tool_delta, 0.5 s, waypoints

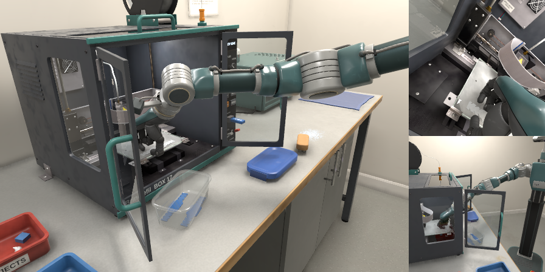R -154 342 691, -1 100 0, -78 -1 63, 14, tips 17 26 106, 17 67 107, 6 44 74, -10 40 66, -21 39 60. Camera 427, -1 39 92, 100 2 0

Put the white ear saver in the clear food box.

R499499504500499500492t501505501i500492501m500500501r500500500l500500500
